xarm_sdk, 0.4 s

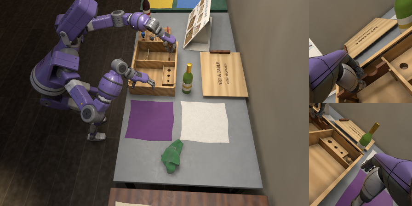R 515 -290 151, 0 0 -100, 100 0 0, 96, tips 15 -12 123, 21 106 124, 4 106 125, -13 107 122. L 722 29 108, 5 2 -100, -97 23 -4, 3, tips 15 -37 124, 23 -55 125, 6 -55 125, -10 -43 55. Base. Camera 541 -1133 1202, 2 56 -83, 99 -10 -4
right.set_servo_cartesian([514.5, -289.7, 150.7, 179.9, 0.0, 90.0])
right.set_gripper_position(850)
right.move_thumb(14.9, -12.0, 123.1)
right.move_index(21.1, 105.6, 124.2)
right.move_middle(3.9, 106.3, 125.3)
right.move_ring(-12.6, 106.7, 121.6)
left.set_servo_cartesian([721.6, 29.5, 107.6, -177.7, 1.8, -103.2])
left.set_gripper_position(24)
left.move_thumb(15.0, -37.1, 124.1)
left.move_index(23.4, -55.0, 125.1)
left.move_middle(6.3, -54.6, 125.2)
left.move_ring(-10.0, -42.8, 55.4)
base.move(0.0, 0.0, 0.0)

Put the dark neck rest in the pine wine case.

left.set_servo_cartesian([721.6, 29.5, 101.5, -177.7, 1.8, -103.2])
left.set_gripper_position(0)
left.move_thumb(17.0, -57.8, 115.7)
left.move_index(21.9, -46.0, 121.7)
left.move_middle(5.2, -45.6, 120.7)
